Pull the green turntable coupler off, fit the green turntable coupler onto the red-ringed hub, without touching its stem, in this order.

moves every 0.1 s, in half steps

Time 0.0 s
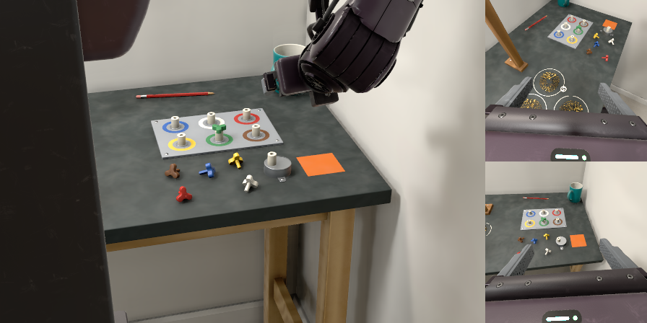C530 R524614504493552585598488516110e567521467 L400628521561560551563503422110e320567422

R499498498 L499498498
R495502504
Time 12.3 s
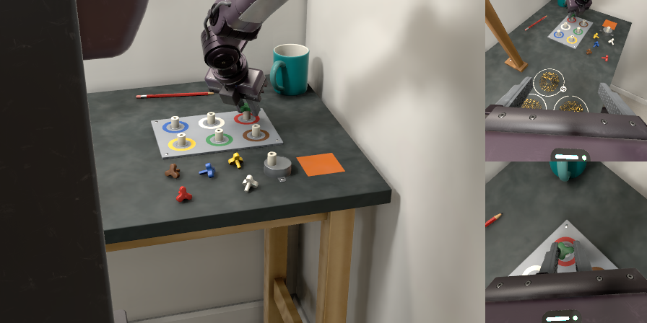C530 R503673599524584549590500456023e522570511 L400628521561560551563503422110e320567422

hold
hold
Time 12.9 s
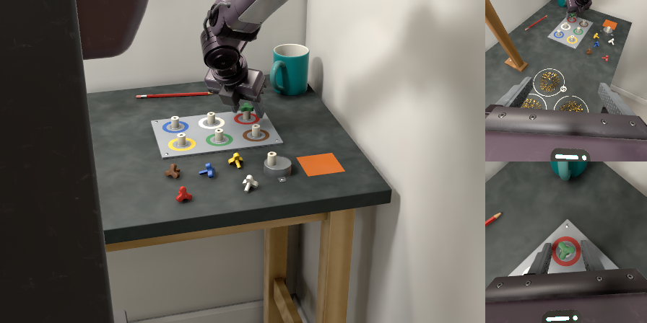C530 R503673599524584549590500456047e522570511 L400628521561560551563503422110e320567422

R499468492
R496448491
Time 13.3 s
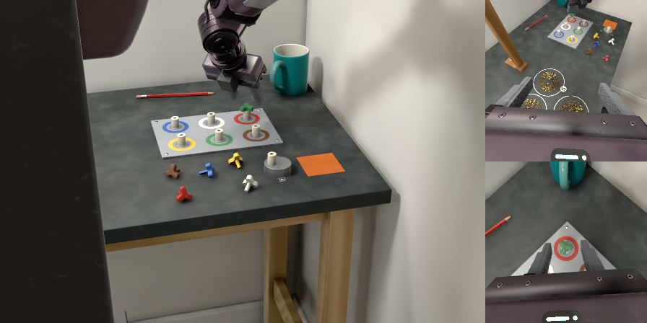C530 R502663597524584549590500456047e529566510 L400628521561560551563503422110e320567422

R488408473
R489414474
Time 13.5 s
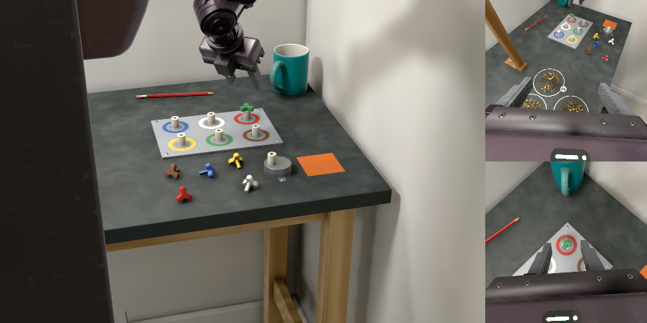C530 R500653594524584549590500456047e535562508 L400628521561560551563503422110e320567422

R490428478500500500500
R493446484
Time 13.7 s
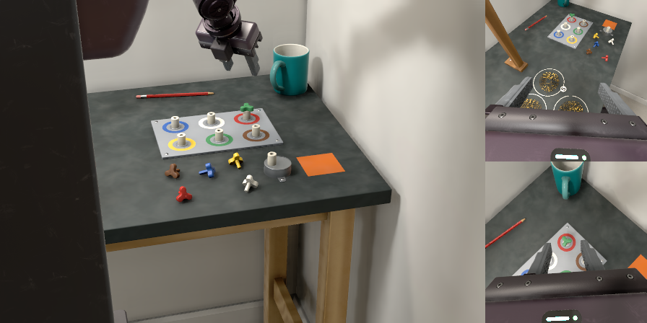C530 R499645592524584549590500456047e538560507 L400628521561560551563503422110e320567422

R495464489
R498484495
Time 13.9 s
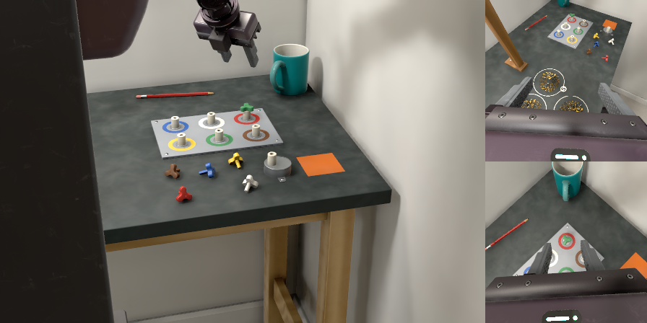C530 R499641591524584549590500456047e539559507 L400628521561560551563503422110e320567422

R498494496
hold
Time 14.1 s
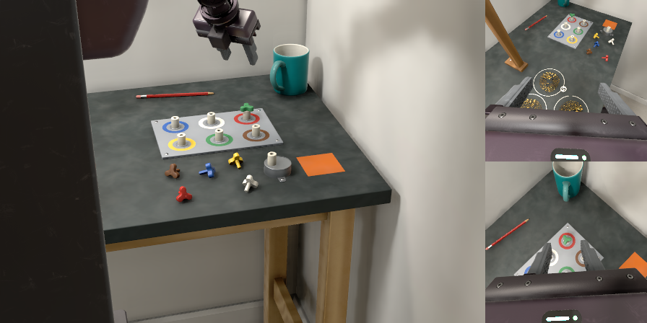C530 R499640591524584549590500456047e539559507 L400628521561560551563503422110e320567422

hold
hold
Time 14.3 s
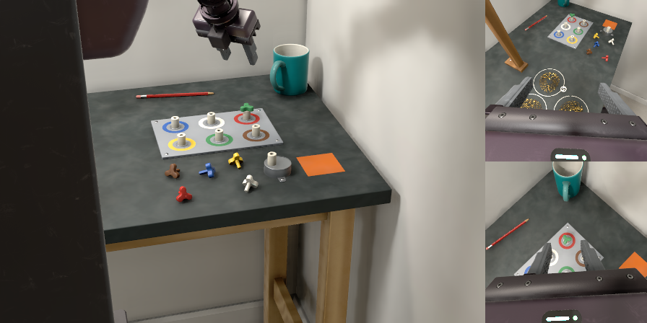C530 R499640591524584549590500456047e539559507 L400628521561560551563503422110e320567422

hold
hold
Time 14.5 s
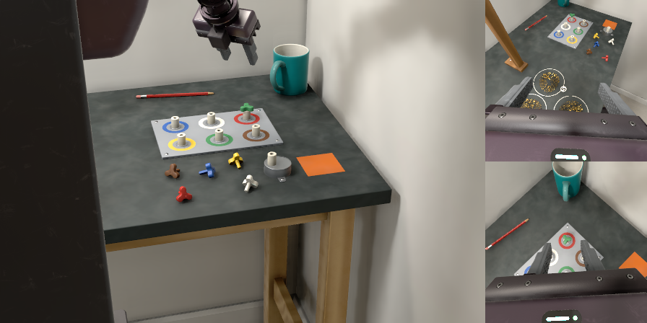C530 R499640591524584549590500456047e539559507 L400628521561560551563503422110e320567422

hold
hold
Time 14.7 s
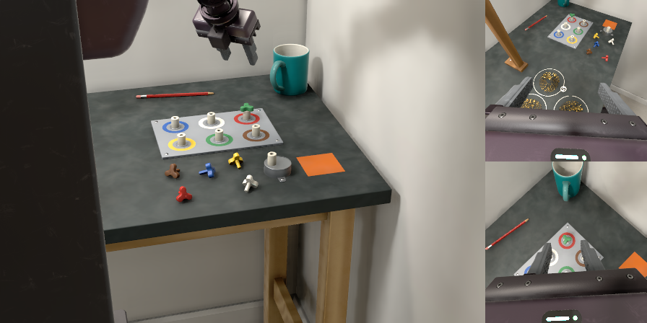C530 R499640591524584549590500456047e539559507 L400628521561560551563503422110e320567422

done
